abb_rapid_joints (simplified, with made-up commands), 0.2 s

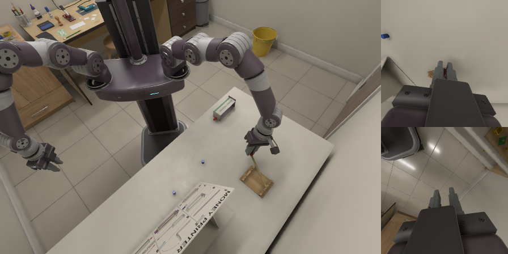R joints 28 42 2 108 0 28 -113, 415 -379 104, 0 0 -100, 99 -11 0, 24. L joints 42 63 -7 86 20 42 126, 450 469 63, 12 -20 -97, -4 98 -21, 11. Torso joints 699. Base. Camera 806 204 863, -55 2 -83, 12 99 -6
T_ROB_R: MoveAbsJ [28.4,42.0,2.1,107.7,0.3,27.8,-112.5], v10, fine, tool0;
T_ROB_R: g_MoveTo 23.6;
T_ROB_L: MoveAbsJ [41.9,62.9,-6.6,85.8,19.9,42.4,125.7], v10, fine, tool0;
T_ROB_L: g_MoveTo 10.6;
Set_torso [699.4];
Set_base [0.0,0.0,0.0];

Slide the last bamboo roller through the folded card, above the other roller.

T_ROB_L: MoveAbsJ [43.0,61.5,-5.8,87.0,16.0,41.0,110.1], v100, fine, tool0;
T_ROB_L: g_MoveTo 0.2;
Set_base [-0.1,0.1,0.0];
